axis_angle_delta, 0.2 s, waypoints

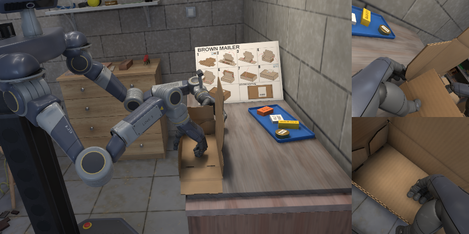R 520 -81 864, -31 14 -94, 94 14 -30, 59, tips 15 5 124, 21 79 125, 4 80 123, -11 78 120, -28 82 109. L 607 71 911, -31 -91 -28, -95 28 14, 50, tips 14 -24 125, 21 -87 129, 4 -90 125, -13 -97 122, -28 -97 106. Base. Camera 570 -969 1390, -8 91 -41, 99 5 -9

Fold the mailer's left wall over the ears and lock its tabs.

right position: -0.4 -0.1 -1.9; rotation: -0.01 1.00 -0.08 2.6; gripper: 6.2; thumb: 0.0 0.3 0.1; index: 0.0 0.6 0.0; middle: 0.0 0.6 0.2; ring: -0.1 0.3 0.1; little: 0.0 0.0 0.0
left position: -0.6 -1.1 0.3; rotation: 0.50 0.15 0.85 2.7; gripper: 1.8; thumb: 0.2 -1.8 -0.7; index: 0.0 1.5 -0.4; middle: 0.0 1.5 -0.1; ring: 0.0 1.0 0.0; little: 0.0 0.8 0.3
base: 0.0 0.0 0.0
